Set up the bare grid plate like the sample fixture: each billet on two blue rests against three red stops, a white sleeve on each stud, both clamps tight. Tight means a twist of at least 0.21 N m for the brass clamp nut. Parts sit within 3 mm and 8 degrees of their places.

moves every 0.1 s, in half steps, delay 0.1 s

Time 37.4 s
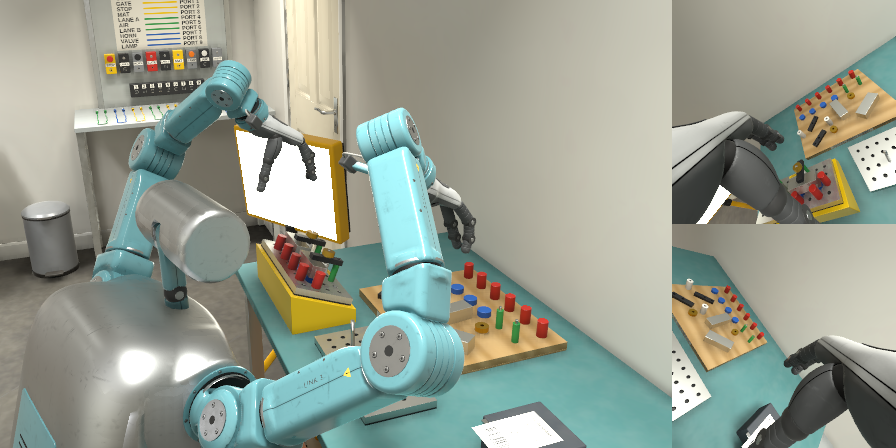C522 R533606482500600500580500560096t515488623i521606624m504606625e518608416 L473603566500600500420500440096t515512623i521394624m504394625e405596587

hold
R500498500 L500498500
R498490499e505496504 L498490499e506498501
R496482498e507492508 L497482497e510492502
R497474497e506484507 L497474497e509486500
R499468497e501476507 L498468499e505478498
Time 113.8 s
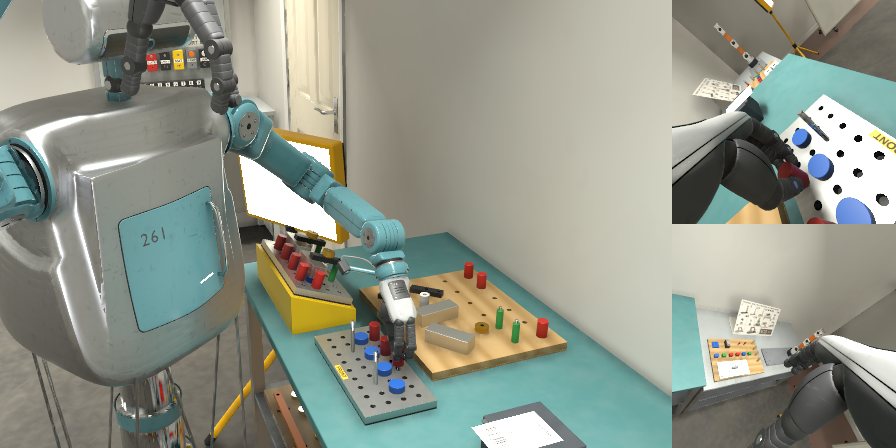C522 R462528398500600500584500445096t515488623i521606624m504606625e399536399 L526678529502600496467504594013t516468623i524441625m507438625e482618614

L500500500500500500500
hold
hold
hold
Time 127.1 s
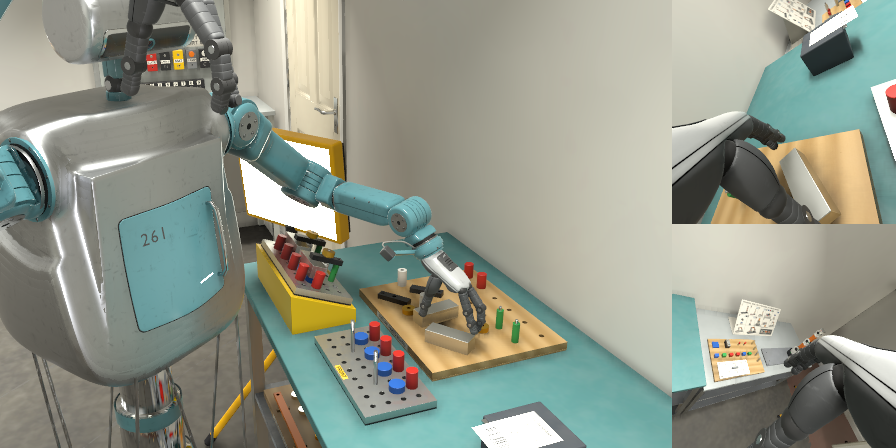C522 R463528398500600500584500445096t515488623i521606624m504606625e399536399 L554675550499600500417500556096t515511623i524395624m507394625e480621612

L502508501
L498502499
hold
hold
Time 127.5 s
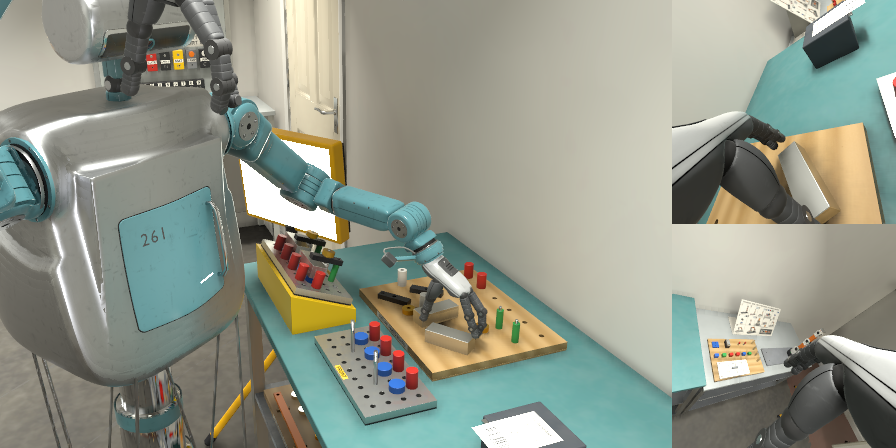C522 R463528398500600500584500445096t515488623i521606624m504606625e399536399 L554676550500600500416500555096t515511623i524395624m507394625e480622611

hold
L502520496500504500500t500492501i500505501m500505500
L502536495500506500500i500505501
L502528496t500492501i500505501m500505500
L500514500t500498501i500497499m500505500
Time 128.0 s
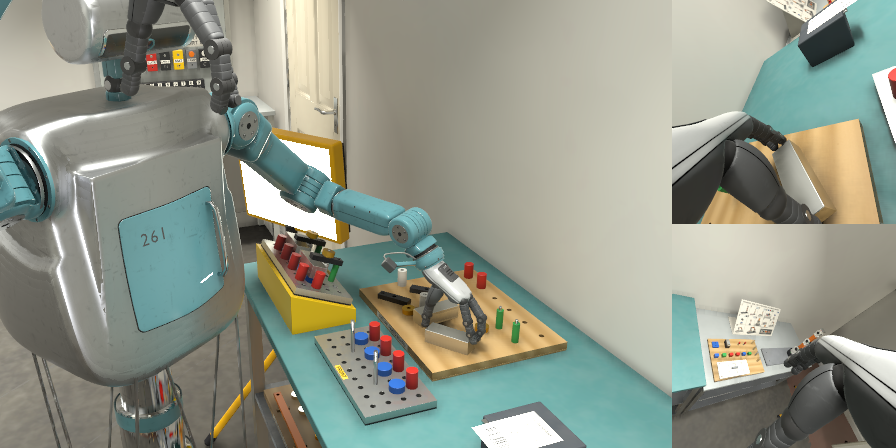C522 R463528398500600500584500445096t515488623i521606624m504606625e399536399 L554680549500600500418500557094t515508623i523399626m507398625e480623610

L499510502m500505500
Lm500505500
Lt501481503i500506502m500506501
Lt501465502i500514503m500513500
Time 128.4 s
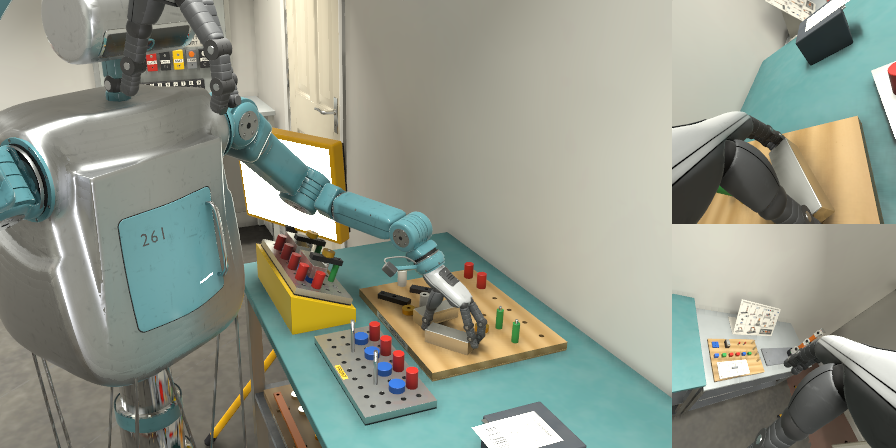C522 R463528398500600500584500445096t515488623i521606624m504606625e399536399 L554681549500600500418500557095t515509624i523398625m507401625e480623609

Lt502452499i499521504m499520499
Lm499521499
L500498500
L498488499499502502500
L491472500500508500500
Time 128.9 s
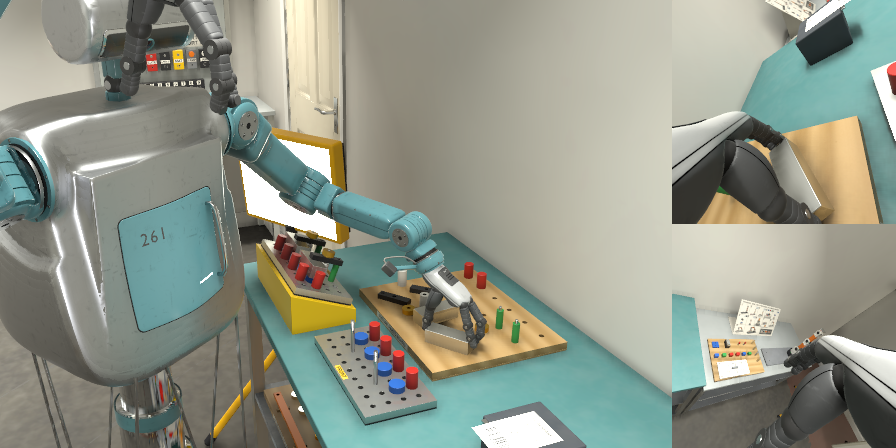C522 R463528398500600500584500445096t515488623i521606624m504606625e399536399 L554680549500600500418500557091t515506624i523399626m506401625e480623610

L478456499500514500500
L451454497500524500500
L427458497500532500500
L413468498500536500500
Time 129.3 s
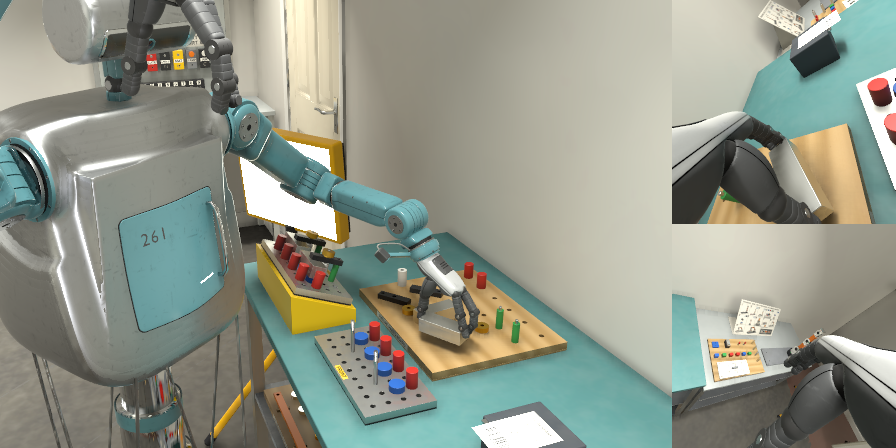C522 R463528398500600500584500445096t515488623i521606624m504606625e399536399 L546672549500600500427500568091t515506624i523399626m506401625e478614619

L409476496499536502500e474458543
L408480495499536502500
L408484495500534500500
L408492495500534500500
